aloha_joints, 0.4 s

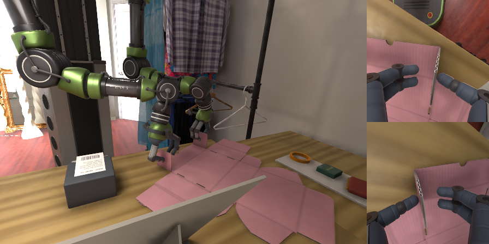R joints -45 5 81 -17 -101 -44, 377 65 842, 4 30 -95, 2 95 30, 29, tips 0 -23 129, 12 23 131, -12 23 131. L joints 8 -11 98 -26 -82 -97, 383 277 841, 0 -24 -97, 3 97 -24, 30, tips 0 24 130, 12 -23 131, -12 -23 131. Torso joints 768. Base. Camera 755 -370 1174, -55 77 -32, 80 60 4
[0.135, -0.198, 1.706, -0.450, -1.439, -1.685, 0.23, 0.000, 0.024, 0.130, 0.012, -0.023, 0.131, -0.012, -0.023, 0.131, -0.782, 0.080, 1.417, -0.294, -1.760, -0.770, 0.23, 0.000, -0.023, 0.129, 0.012, 0.023, 0.131, -0.012, 0.023, 0.131, 0.768, 0.000, 0.000, 0.000]

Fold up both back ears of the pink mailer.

[0.135, -0.202, 1.743, -0.449, -1.469, -1.700, 0.24, 0.000, 0.024, 0.130, 0.012, -0.023, 0.131, -0.012, -0.023, 0.131, -0.782, 0.075, 1.454, -0.296, -1.790, -0.779, 0.24, 0.000, -0.024, 0.129, 0.012, 0.023, 0.131, -0.012, 0.023, 0.131, 0.768, 0.000, 0.000, 0.000]
